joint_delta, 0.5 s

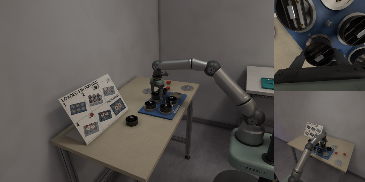R joints 7 39 12 59 -4 81 -63, 672 1 69, 3 7 -100, -91 41 0, 79. Torso joints 356. Base. Camera 162 1132 699, 47 -77 -43, -87 -48 -8

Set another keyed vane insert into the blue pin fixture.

R500500501507499494497490
